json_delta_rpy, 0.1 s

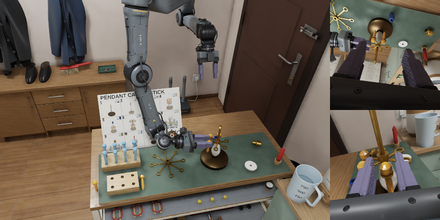R 367 -213 152, 82 57 -6, 57 -82 0, 34. L 254 6 354, 27 -31 -91, 75 66 0, 60. Base. Camera 592 -1057 1016, -37 69 -63, 87 49 2

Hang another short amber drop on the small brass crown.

{"right": {"position": {"x": -1.4, "y": -0.5, "z": -0.1}}}
